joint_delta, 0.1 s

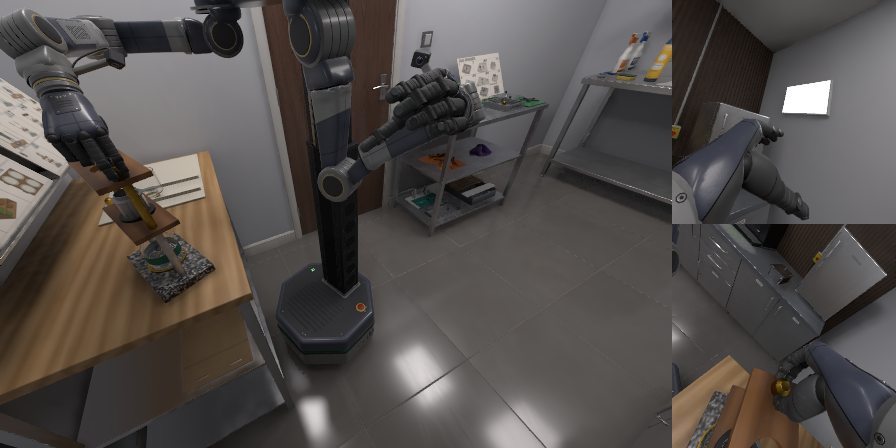R joints 22 93 -88 82 109 -58 -28, 484 42 1178, 0 0 -100, 11 99 0, 17, tips 13 29 124, 24 61 125, 6 61 125, -9 41 57, -21 40 52. L joints 89 11 20 113 101 -93 -10, 239 477 1280, 92 -28 -26, -38 -63 -67, 96, tips 15 12 123, 21 -106 124, 4 -106 125, -13 -107 122, -28 -104 102. Torso joints 743. Base. Camera 497 667 1385, -53 -58 -62, -71 70 -5

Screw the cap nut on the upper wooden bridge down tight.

R516566430590384607813485t505523492i498489497m500489495r499501499l500501499 L499496500498500500494500 T503 B500500500
